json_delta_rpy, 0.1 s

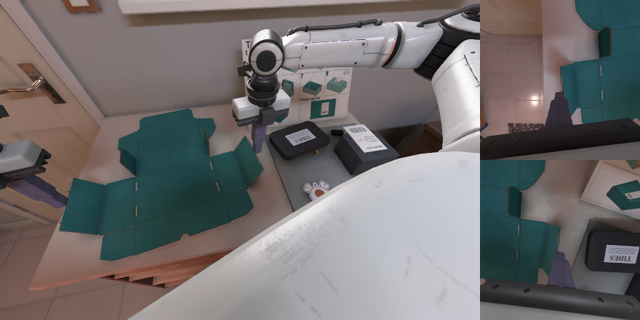R 415 -267 941, 0 -1 -100, -20 -98 1, 0. L 516 237 942, 0 1 -100, -19 -98 -1, 0. Base. Head -31 52. Camera 134 -39 1332, 53 -32 -78, -51 -86 0

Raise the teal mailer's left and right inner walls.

{"right": {"position": {"x": 3.5, "y": 17.2, "z": 13.2}}, "left": {"position": {"x": -3.7, "y": -17.3, "z": 13.1}}}
